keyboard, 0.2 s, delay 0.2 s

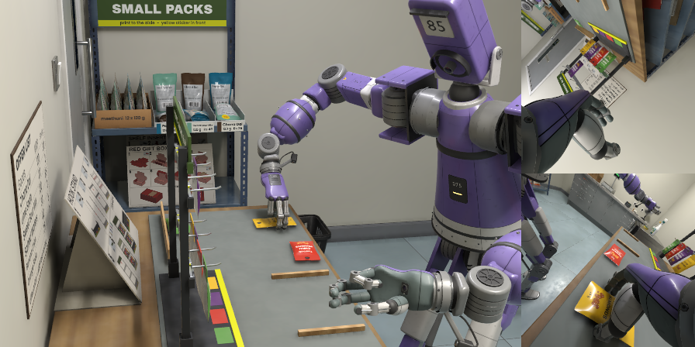R 66 734 1800, -2 100 -1, 20 -1 -98, 63, tips 15 6 124, 24 84 125, 6 84 125, -10 40 61. L 146 505 906, -81 -11 -57, 58 -11 -81, 40, tips 15 -19 125, 24 -74 125, 7 -74 125, -10 -40 66. Base. Camera 757, 1 31 95, 100 -2 0

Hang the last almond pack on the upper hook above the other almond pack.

R> r21 s2 x16 thumb 0 -3 -1 index 0 2 0 middle 0 1 0 ring 0 -1 2
